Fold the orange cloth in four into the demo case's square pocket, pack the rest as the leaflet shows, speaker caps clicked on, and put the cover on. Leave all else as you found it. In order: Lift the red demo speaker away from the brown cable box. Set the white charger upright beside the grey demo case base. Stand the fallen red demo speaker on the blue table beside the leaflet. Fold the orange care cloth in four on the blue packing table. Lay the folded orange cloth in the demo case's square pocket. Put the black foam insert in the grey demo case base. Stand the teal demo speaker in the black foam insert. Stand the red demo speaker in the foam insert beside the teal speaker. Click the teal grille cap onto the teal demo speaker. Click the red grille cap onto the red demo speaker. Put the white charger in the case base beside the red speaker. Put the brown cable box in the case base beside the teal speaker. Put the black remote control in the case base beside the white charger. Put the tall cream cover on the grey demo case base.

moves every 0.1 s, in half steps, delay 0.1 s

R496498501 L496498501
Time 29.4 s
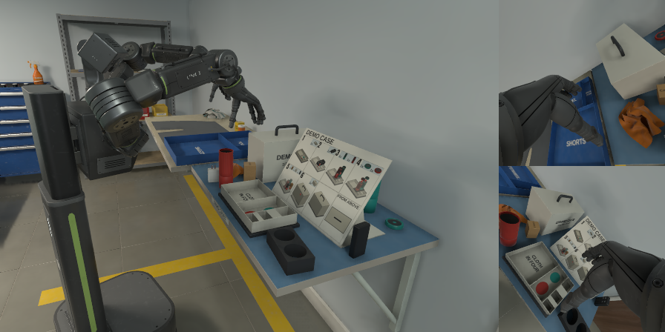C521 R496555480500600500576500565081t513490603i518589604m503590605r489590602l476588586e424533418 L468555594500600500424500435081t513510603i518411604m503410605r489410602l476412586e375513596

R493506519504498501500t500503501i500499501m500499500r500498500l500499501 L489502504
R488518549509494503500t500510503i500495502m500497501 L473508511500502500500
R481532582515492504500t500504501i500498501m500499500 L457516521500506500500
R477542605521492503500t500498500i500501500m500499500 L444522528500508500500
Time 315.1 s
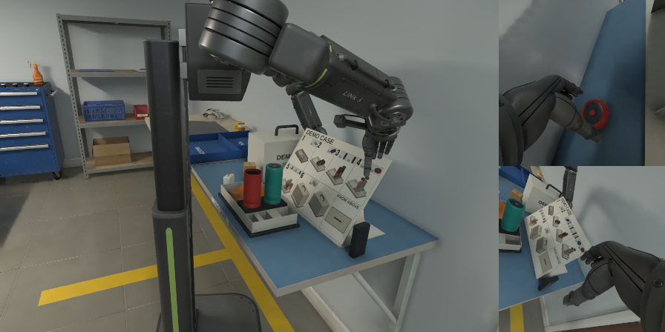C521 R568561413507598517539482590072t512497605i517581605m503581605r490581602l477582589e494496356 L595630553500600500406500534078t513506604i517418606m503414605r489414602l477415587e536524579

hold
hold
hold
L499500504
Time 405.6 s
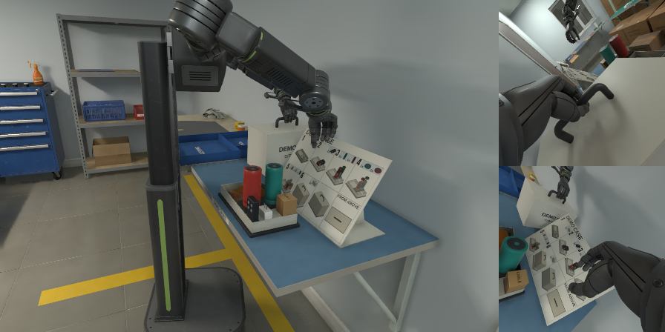C521 R547561456509598518546480586033t513517605i518562606m503562605r489562602l477563592e474488403 L544578594506596471479530593000t514461602i518454605m504464602r490464601l477458592e477513657

B478493501
B466489501
B455485501
B447483501
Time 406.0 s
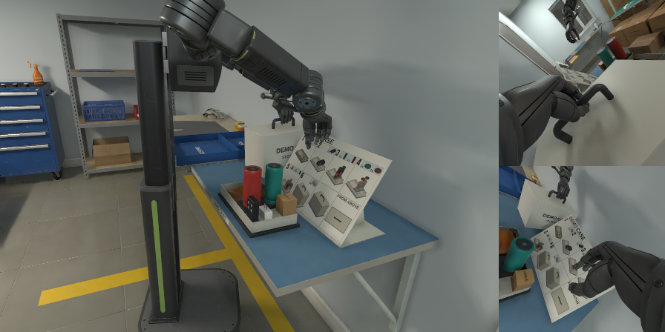C521 R541561454509598517546481587033t513517605i518562606m503562605r489562602l477563592e466487400 L537578592506595471479530593000t514461602i518455605m504464602r490464600l477459591e469513654

B441481501
R497502496500498500500 B437480501
B436479501
B436479502
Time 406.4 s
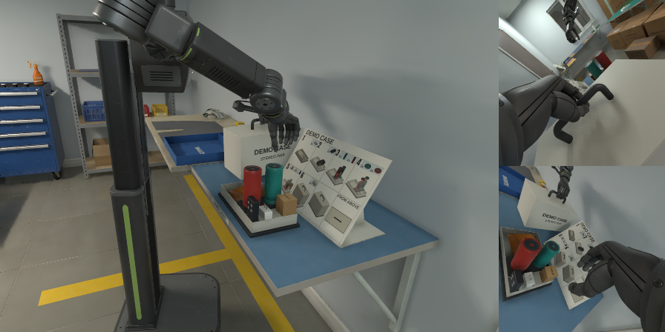C521 R513561442509598518545480587033t513517605i518562606m503562605r489562602l477563592e437488388 L509578580506596471479530593000t514461602i518455605m504464602r490464600l477459591e439513641

B439480502
R498498500 B444482501
B452484500
B461487501
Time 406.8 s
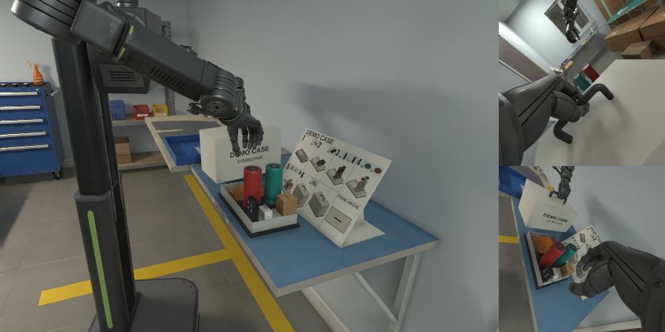C521 R492561433509598518545480587033t513517605i518562606m503562605r489562602l477563592e420488380 L487577571506596471478530593000t514461602i518455605m504464602r490464600l477459591e421513634

B472491501
B483495500
Lt502468478l503503499
hold
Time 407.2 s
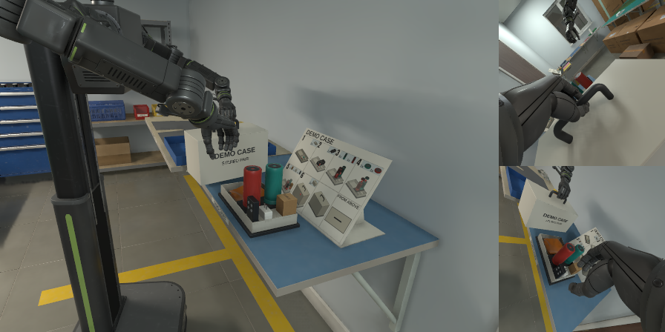C521 R479561428509598518545480587033t513517605i518562606m503562605r489562602l477563592e407488374 L474577565507596471478529593000t514461602i518455605m504464602r490464600l477459591e408513628

hold
Lr500501500l503504498
hold
hold
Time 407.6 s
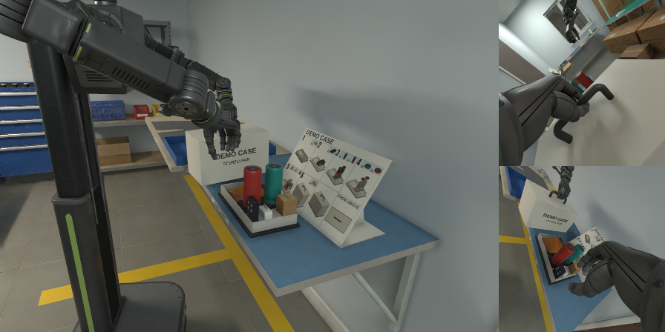C521 R481561429509598518545480587033t513517605i518562606m503562605r489562602l477563592e408488375 L476578566506596471478530593000t514461602i518455605m504464602r490464601l477459591e408513628

hold
hold
hold
hold
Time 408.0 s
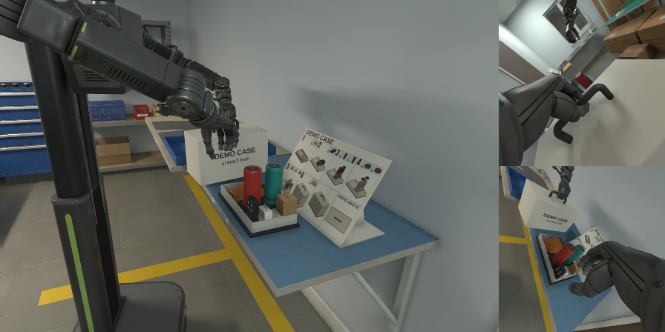C521 R480561428509598518545480587033t513517605i518562606m503562605r489562602l477563592e408488375 L475578566506596471478530593000t514461602i518455605m504464602r490464601l477459591e408513628

hold
hold
L497484496t502469479i498526484l502503498
L499472494
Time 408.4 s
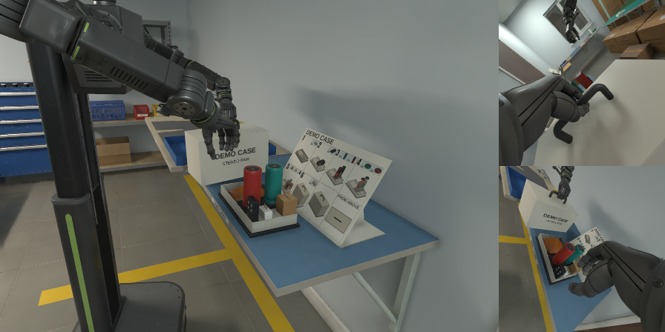C521 R480561428509598518545480587033t513517605i518562606m503562605r489562602l477563592e408488375 L475578566506596471478530593000t514461602i518455605m504464602r490464601l477459591e408513628

L502456489
L504442485
L505428481
L504412477
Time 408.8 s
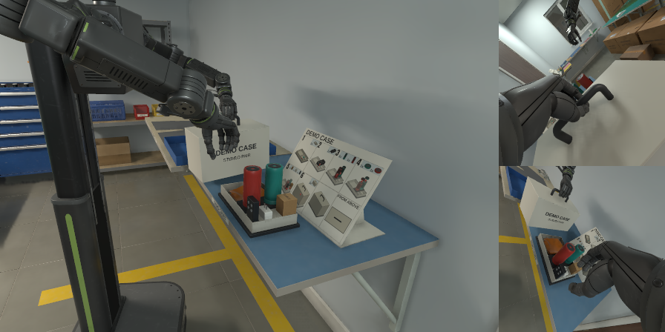C521 R480561428509598518545480587033t513517605i518562606m503562605r489562602l477563592e408488374 L476571564506596471478530593000t514461602i517455604m504464602r490464601l477459591e408511629

L505398471
L508386466500496500500
L510382462500488502500
L509384460500480502500
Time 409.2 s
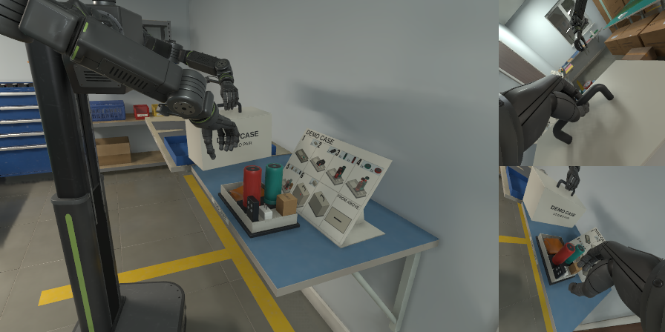C521 R480561428509598518545480587033t513517605i518562606m503562605r489562602l477563592e408488375 L478553559507596472477529593000t514461602i517455604m504464602r490464601l477459591e409506629

L506396463500470502500e501468504
L505412467500460500500e498468502
L503428471500456502500e498470502
L504438473500454502500
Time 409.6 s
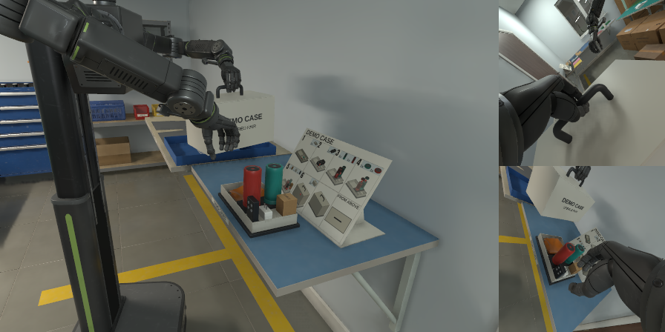C521 R480561428509598518545480587033t513517605i518562606m503562605r489562602l477563592e408488375 L480537553510596474460528587000t514461602i517455604m504464602r490464601l477459591e408501630

L504444475500454502500
L506450475500454500500
L506454475498454500500t501469480i498526484m500504498
L504456475498454500500
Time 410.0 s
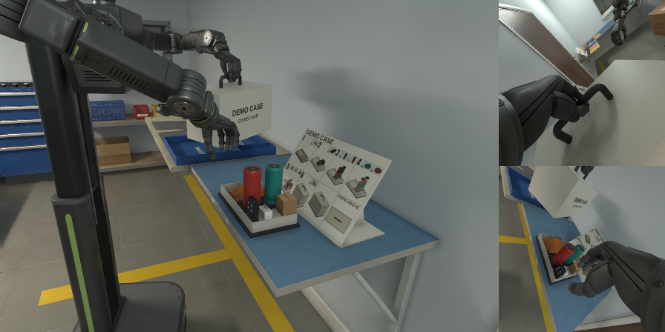C521 R480561428509598518545480587033t513517605i518562606m503562605r489562602l477563592e408488374 L481529549515596478440527575000t514461602i517455604m504464602r490464601l477459591e409498630

L504458477498454500500
L504460477500454500500
L507464479500454500500
L507466479498454500500e555482475
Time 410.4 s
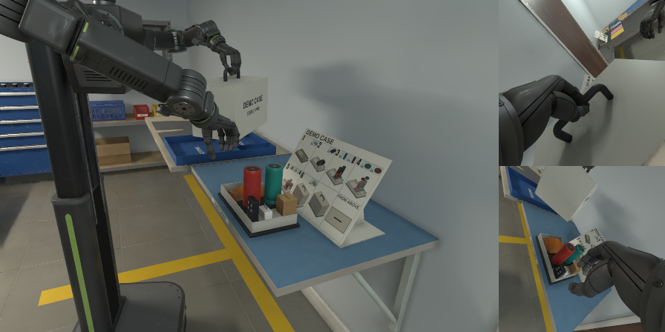C521 R480561428509598518545480587033t513517605i518562606m503562605r489562602l477563592e408488374 L483522545521596483420527553000t514462603i518455604m505464602r490464601l477459591e417496627

L507468479498454500500e560482472
L506470477498454502500e567476464
L506470477500454502500e572464455
L508472474500454500500e571448450
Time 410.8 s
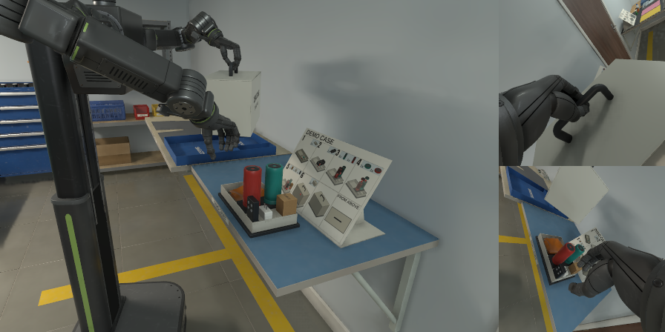C521 R480561428509598518545480587033t513517605i518562606m503562605r489562602l477563592e408488375 L485517541524596488408526529000t514462603i518455604m505464602r490464601l477459591e428492622

L507472472500454500500e562420447
L509474472498454500500i498525485m499505497e546380437
L511476472498454502500e532352424
L513476471500454500500e519344410
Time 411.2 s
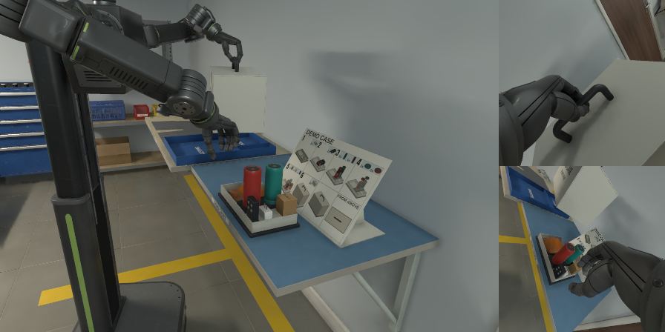C521 R480561428509598518545480587033t513517605i518562606m503562605r489562602l477563592e408488374 L487513536525597494403526503000t514462603i518455604m505464602r490464601l477459591e437475612

L520476464500456500500e517358394
L528476453500460500500e518380381
L543486430500472500500e524404368
L556502409e526424356
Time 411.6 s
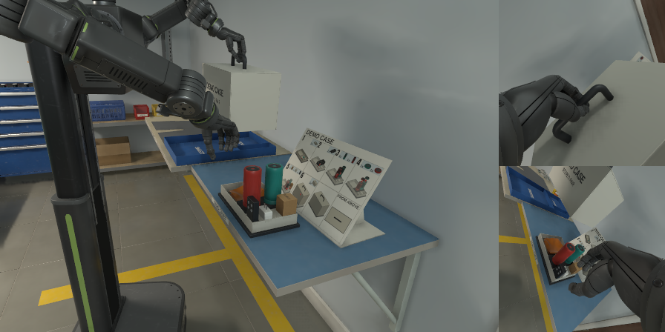C521 R480561428509598518545480587033t513517605i518562606m503562605r489562602l477563592e408488375 L491510531525597500405525481000t514462603i518455604m505464602r490464601l477459591e440457598

L562526398502498498500e530448351
L560544399501506496500e538484364
L551558406503508495500e547518384
L539566416503510495500e551540404
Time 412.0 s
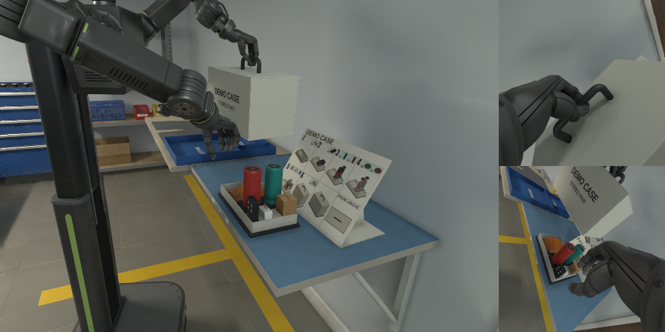C521 R480561428509598518545480587033t513517605i518562606m503562605r489562602l477563592e408488375 L504515512526596503406526476000t514462603i518455604m505464602r490465601l477459590e448448569

L525568431503510495500e545546419
L510564441503510495500e537546433
L501558457503508495500e528540449
L495550472502506498500i498525485m500506496e522536464
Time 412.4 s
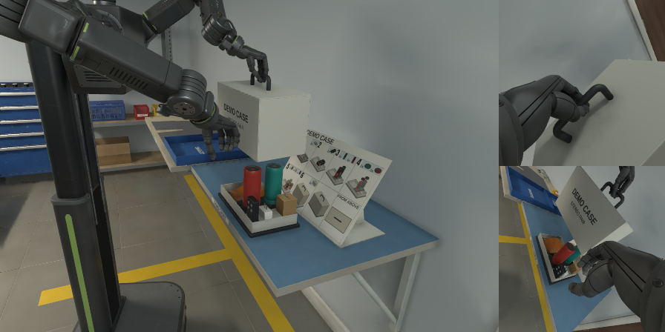C521 R480561428509598518545480587033t513517605i518562606m503562605r489562602l477563592e408488375 L509526501528596504406529481000t514462603i518455604m505464602r490465601l477459591e453453559

L494538487e517532483
L493526497500502500500m500505497e516528497
L494512503m500502499
hold
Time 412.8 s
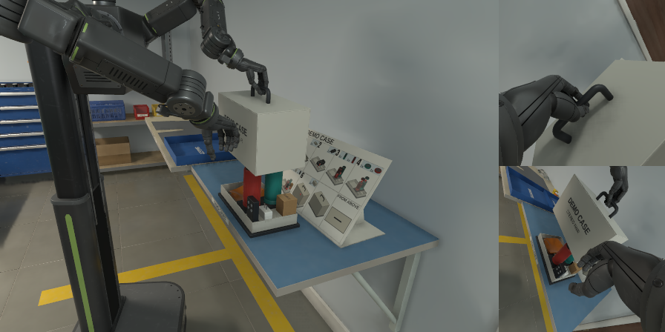C521 R480561428509598518545480587033t513517605i518562606m503562605r489562602l477563592e407488375 L509534497529595504406530483000t513461602i518455604m504465602r490465601l477459591e457460555

hold
hold
hold
hold
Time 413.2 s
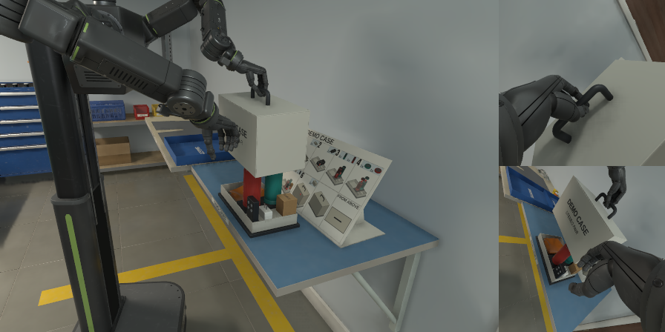C521 R480561428509598518545480587033t513517605i518562606m503562605r489562602l477563592e407488375 L509535497530595504406530483000t513461602i518455604m503465602r490465601l477459591e457460555

hold
L497494505
hold
L497494505
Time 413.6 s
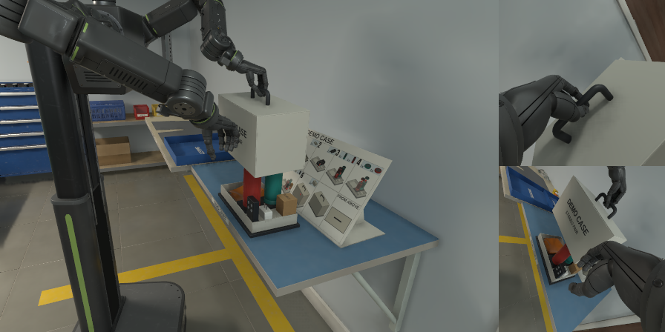C521 R480561428509598518545480587033t513517605i518562606m503562605r489562602l477563592e407488375 L509535497529595504406530483000t513461602i518455604m503465602r490465601l477459591e457460555

hold
hold
L494504499498502500500
L493514497496502501500
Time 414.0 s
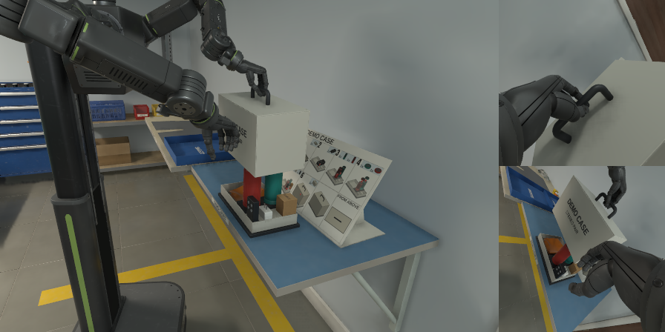C521 R480561428509598518545480587033t513517605i518562606m503562605r489562602l477563592e407488375 L509535498529595504406530484000t513461602i518455604m503465602r490465601l477459591e457460555

L493530495494504501500
L493542495
L493558497t503469479i497526484m501501499r501502499l501503499e526558500
L496572501
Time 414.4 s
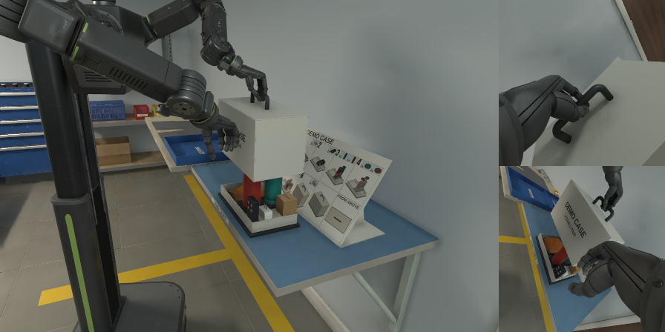C521 R480561428509598518545480587033t513517605i518562606m503562605r489562602l477563592e408488375 L508541496529596501406529484000t513461602i518455604m503465602r490464601l477459591e460465555

L496584503498500500500
L496588503t502469480i497525485m500504498r500501499l502503499e526588500
L494588503m500505497e523594504
L494586503500500500500e519594503
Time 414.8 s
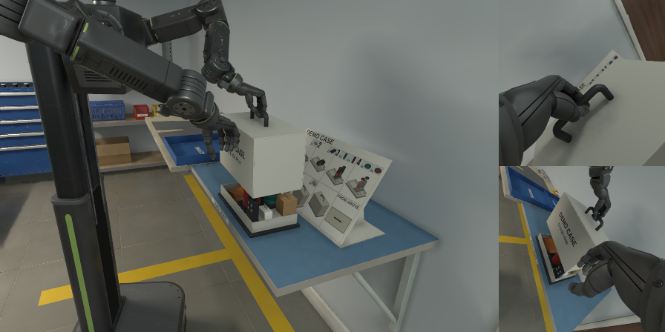C521 R480561428509598518545480587033t513517605i518562606m503562605r489562602l477563592e408488375 L508556496529596500405528484000t514461602i518456604m504465602r490465600l476459591e465480555

L496578503e512584500
L496568503m500503499l503504498
L494552501
L494534501e502540500
